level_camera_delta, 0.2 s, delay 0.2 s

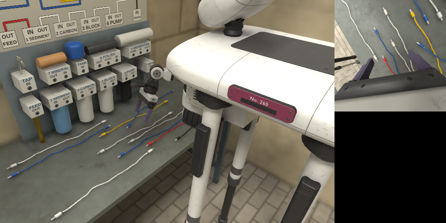R -105 692 1017, -32 92 -22, -49 4 87, 96. Base. Camera 855, 2 55 83, 100 -3 0

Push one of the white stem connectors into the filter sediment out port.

R448527533497570489432 B500500500
